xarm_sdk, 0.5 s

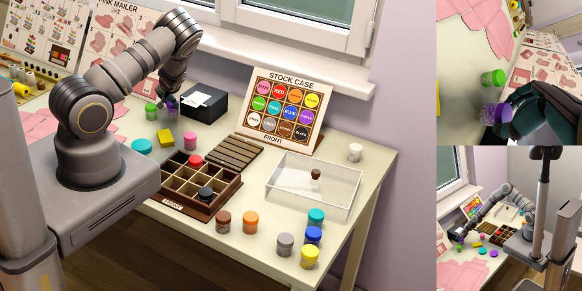R 547 221 64, 45 -7 -89, 17 99 1, 33, tips 13 15 104, 17 61 105, 3 61 105. Base. Camera -453 -742 894, 64 50 -58, 62 -78 2
arm.set_servo_cartesian([546.9, 220.7, 64.3, 179.6, 27.0, 170.3])
arm.set_gripper_position(347)
arm.move_thumb(13.4, 15.5, 104.3)
arm.move_index(17.5, 61.2, 105.2)
arm.move_middle(3.3, 60.8, 105.3)
base.move(0.0, 0.0, 0.0)

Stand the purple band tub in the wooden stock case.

arm.set_servo_cartesian([491.5, 156.9, 113.9, 179.8, 26.8, 143.2])
arm.set_gripper_position(195)
arm.move_thumb(14.4, 28.3, 102.0)
arm.move_index(17.0, 51.6, 103.3)
arm.move_middle(3.6, 55.8, 104.1)
base.move(0.1, 0.0, 0.0)
